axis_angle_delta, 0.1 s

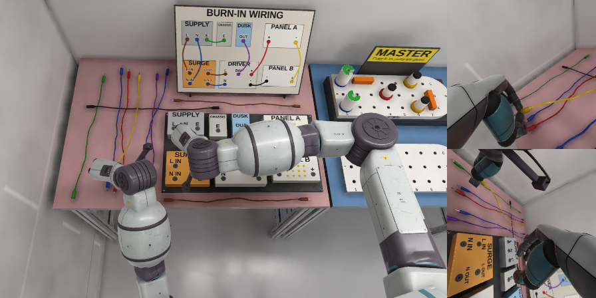R 680 82 201, 26 -42 -87, 85 53 0, 33, tips 21 32 153, 34 85 154, 9 85 155. L 665 369 120, 15 0 -99, -46 -89 -7, 0, tips 24 -45 133, 27 -70 135, 9 -56 79. Base. Camera 216 198 1201, 38 -18 -91, -28 -96 7

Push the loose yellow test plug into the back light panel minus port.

right position: 0.0 5.4 -1.8; rotation: -0.63 -0.62 0.47 0.1; gripper: 3.3; thumb: 0.0 0.0 0.0; index: 0.0 0.0 0.0; middle: 0.1 0.0 0.0
left position: 2.8 2.5 5.8; rotation: 0.01 -0.62 -0.79 14.6; gripper: 0.0; thumb: 0.2 -1.1 -0.5; index: 0.3 1.1 -0.6; middle: 0.0 0.0 0.0
base: 0.0 0.0 0.0
